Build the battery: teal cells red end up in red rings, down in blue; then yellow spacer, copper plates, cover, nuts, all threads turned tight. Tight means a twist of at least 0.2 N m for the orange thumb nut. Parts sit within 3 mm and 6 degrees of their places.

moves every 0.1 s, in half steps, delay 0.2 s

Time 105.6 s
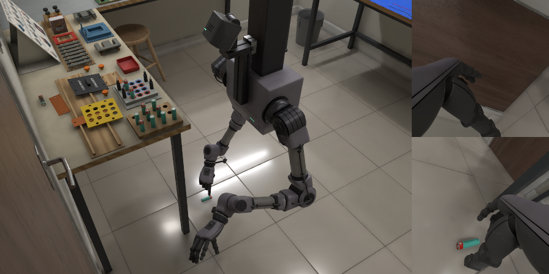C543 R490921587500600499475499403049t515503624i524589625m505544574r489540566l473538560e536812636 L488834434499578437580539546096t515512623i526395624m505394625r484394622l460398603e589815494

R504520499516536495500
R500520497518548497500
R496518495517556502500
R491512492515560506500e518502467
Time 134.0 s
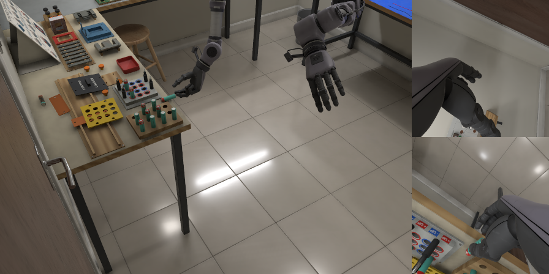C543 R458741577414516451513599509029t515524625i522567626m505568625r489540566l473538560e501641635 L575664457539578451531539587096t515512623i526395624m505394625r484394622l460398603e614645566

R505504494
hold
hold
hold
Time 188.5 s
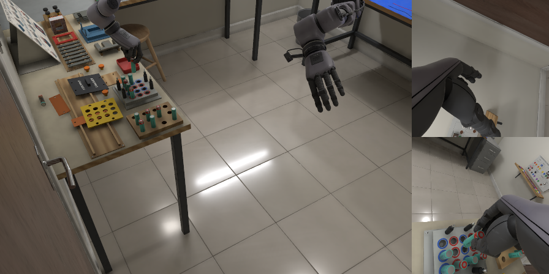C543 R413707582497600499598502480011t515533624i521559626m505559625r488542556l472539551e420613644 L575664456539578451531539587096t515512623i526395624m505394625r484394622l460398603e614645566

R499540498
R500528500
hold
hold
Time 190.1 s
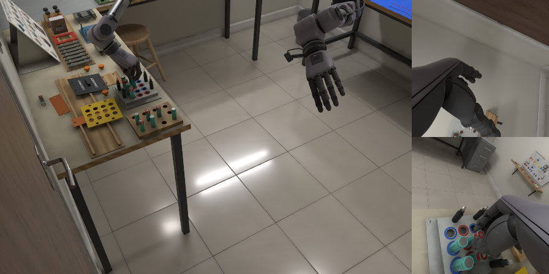C543 R412726582502600501597499477011t515533624i521559626m505559625r488542556l472539551e431631630 L576664456539578451531539587096t515512623i526395624m505394625r484394622l460398603e614645566

R500506500
R500512500
R500514497
R499512498
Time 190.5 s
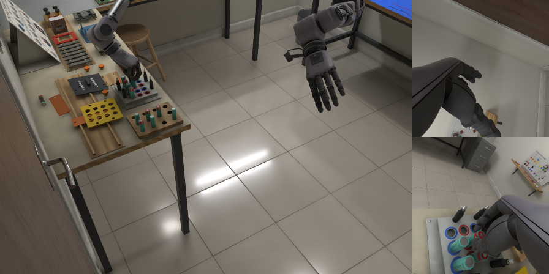C543 R411727582501600501597499477011t515533624i521559626m505559625r488542556l472539551e431631629 L576664456539578451531539587096t515512623i526395624m505394625r484394622l460398603e614645566

hold
R500502500
hold
hold
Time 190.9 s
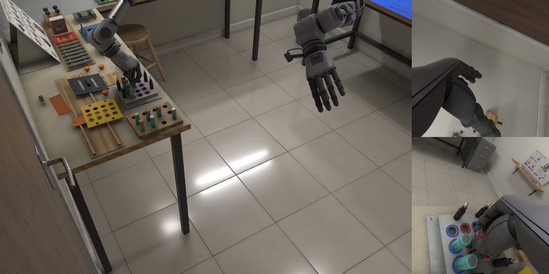C543 R411729582502600501597499477011t515533624i521558626m505559625r488542556l472539551e432633627 L575664456539578451531539587096t515512623i526395624m505394625r484394622l460398603e614645566

Rt500508498i500495498m500496499r500501500l500501500
Rt500503499i500498499m500499499
Rt500499500i500501500m500501500r500499500l500499500
Rr500499500l500499500
Ri500501500m500501500
Rt500499500i500501500m500501500
Rt500497500i500503500m500503500
Rt500496500i500504500m500503500
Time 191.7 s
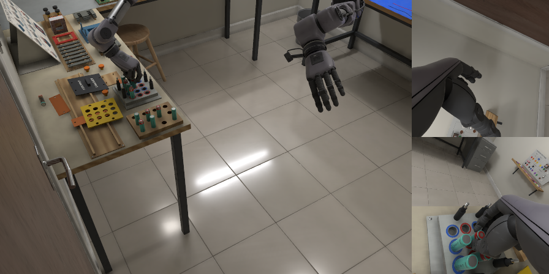C543 R411729582501600501597499477014t515531624i522560625m505560625r488542556l473539551e432633627 L576664456539578451531539587096t515512623i526395624m505394625r484394622l460398603e614645566

Rt500498500m500503500r500500501
Ri500503500r500499505l500499504
R500498500t500501500r500499506l500499505
R500488500m500501500r500500506l500500506
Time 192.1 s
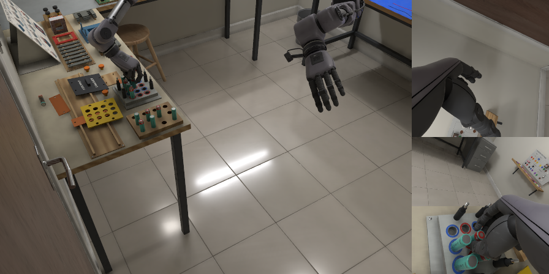C543 R411729582501600501597499477021t515528624i522564625m505564625r488542556l473539551e432633627 L576664456539578451531539587096t515512623i526395624m505394625r484394622l460398603e614645566

R498476501r500499505l500500505
R498458501r500499504
R500446497
R509448481
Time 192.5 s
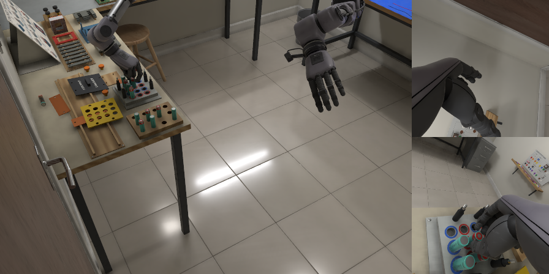C543 R411727581501600501597499477022t515528624i522565625m505565625r489541563l473538558e431631629 L576664456539578451531539587096t515512623i526395624m505394625r484394622l460398603e614645566

R519464461r500500501
R531482437
R536494418
R541498407498500501500
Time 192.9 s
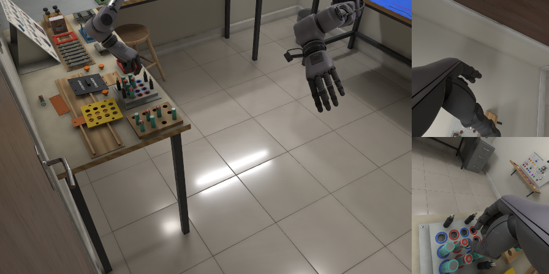C543 R414716576501600501597499477022t515529624i522565625m505565625r489540566l473538559e429628633 L575664456539578451531539587096t515512623i526395624m505394625r484394622l460398603e614645566

R543500406
R541500407
R543500403
R541500405
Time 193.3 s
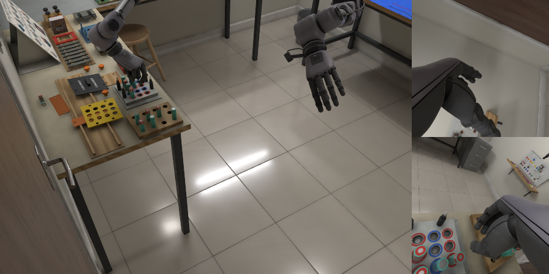C543 R422716559501600501597499477022t515529624i522565625m505565625r489540566l473538559e436636623 L576664456539578451531539587096t515512623i526395624m505394625r484394622l460398603e614645566

R541500405
R541500407
R542502409
R536508421
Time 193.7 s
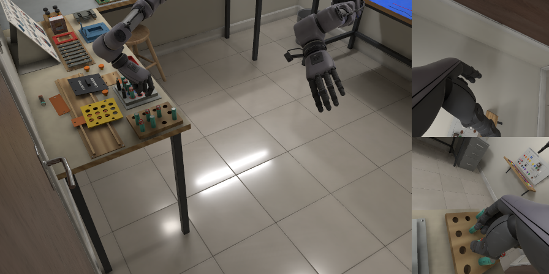C543 R432716535501600500597499477022t515529624i522565625m505565625r489540566l473538559e448644599 L576664456539578451531539587096t515512623i526395624m505394625r484394622l460398603e614645567

R528514437
R517520465
R508522487498500501500
R500514497
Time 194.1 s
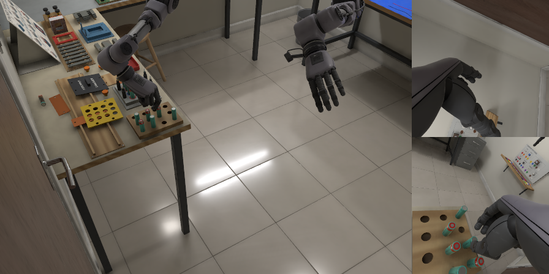C543 R438717520501600501597499477022t515529624i522565625m505565625r489540566l473538559e453644586 L576664456539578451531539587096t515512623i526395624m505394625r484394622l460398603e614645567

hold
hold
hold
R501512502t500498500i500502500m500502500
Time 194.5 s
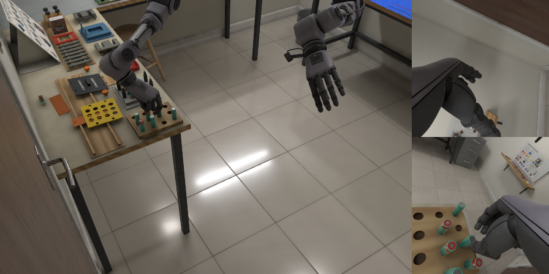C543 R439720518500600500597500477022t515529624i522565625m505565625r489540566l473538559e454643583 L576664456539578451531539587096t515512623i526395624m505394625r484394622l460398603e614645566

R501524502t500497500i500503500m500503500
R502530499
R502532499
R502528499
